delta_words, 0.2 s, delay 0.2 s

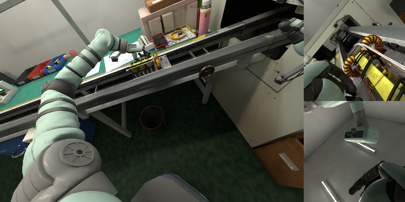R 230 141 225, -66 -47 59, -34 -52 -79, 9, tips 13 24 104, 13 55 105, 6 36 62. L -120 306 493, 22 97 6, -96 23 -15, 2, tips 15 -27 90, 15 -52 92, 3 -31 53. Camera 1100, -22 79 57, 96 27 0

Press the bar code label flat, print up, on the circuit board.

R open 1t500501500i500501499m500500500 L left 2 up 2 near 1 tipaway 0 open 1t500500500i500500500m500500500
